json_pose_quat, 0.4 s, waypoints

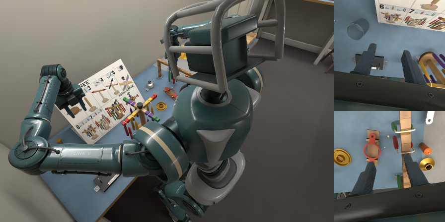R 501 -316 180, 0 1 -100, 22 -97 -1, 50. L 500 285 256, 0 -1 -100, 1 -100 1, 46. Base. Camera -150 354 851, 47 -44 -76, -70 -71 -3
{"right": {"position": [0.501, -0.316, 0.180], "rotation": [0.003, -0.994, -0.112, 0.001], "gripper": 0.050}, "left": {"position": [0.500, 0.285, 0.256], "rotation": [0.003, 1.000, 0.006, 0.000], "gripper": 0.046}, "base": [0.000, 0.000, 0.000]}

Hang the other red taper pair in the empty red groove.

{"right": {"position": [0.510, -0.349, 0.175], "rotation": [-0.001, -0.998, -0.062, 0.000]}}
